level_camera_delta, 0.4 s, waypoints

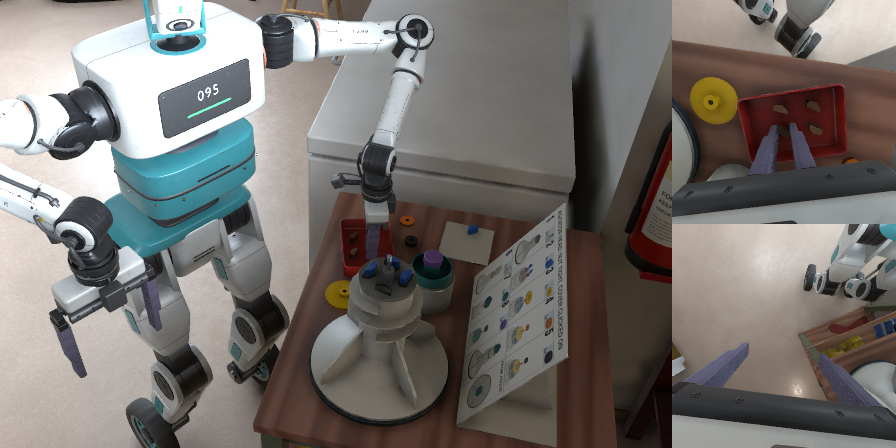R -333 902 729, 0 100 0, 72 0 70, 128. L 108 1124 1200, 0 100 0, -5 0 100, 22. Base. Camera 1881, 1 66 75, 100 -2 0

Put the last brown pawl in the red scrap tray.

R499500500 L500500500500499500511 B500500500
